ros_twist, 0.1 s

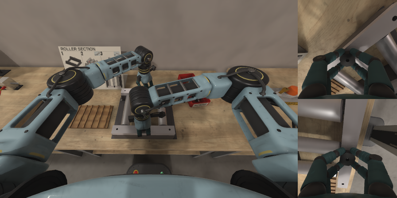R 308 26 120, 0 1 -100, -99 -14 0, 9, tips 19 -12 129, 19 13 129, -19 14 130, -19 -15 130. L 564 24 120, 0 0 -100, -69 -73 0, 11, tips 20 13 129, 19 -14 130, -19 -13 130, -19 15 130. Base. Head 0 53. Camera 130 0 583, 60 0 -80, 0 -100 0

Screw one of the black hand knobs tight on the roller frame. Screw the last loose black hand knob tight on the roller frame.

right_twist: {linear: {x: -0.001, y: 0.004, z: 0.000}, angular: {x: 0.00, y: -0.01, z: -1.03}}
right_gripper: {position: 0.000}
right_thumb: {thumb_x: 0.000, thumb_y: 0.000, thumb_z: 0.000}
right_index: {index_x: 0.000, index_y: 0.000, index_z: 0.000}
right_middle: {middle_x: 0.000, middle_y: 0.000, middle_z: 0.000}
right_ring: {ring_x: 0.000, ring_y: 0.000, ring_z: 0.000}
left_twist: {linear: {x: 0.000, y: 0.000, z: 0.000}, angular: {x: 0.01, y: -0.01, z: -1.05}}
left_gripper: {position: 0.000}
left_thumb: {thumb_x: 0.000, thumb_y: 0.000, thumb_z: 0.000}
left_index: {index_x: 0.000, index_y: 0.000, index_z: 0.000}
left_middle: {middle_x: 0.000, middle_y: 0.000, middle_z: 0.000}
left_ring: {ring_x: 0.000, ring_y: 0.000, ring_z: 0.000}
cmd_vel: {linear: {x: 0.000, y: 0.000}, angular: {z: 0.00}}
head: {pan: 0.00, tilt: 0.00}
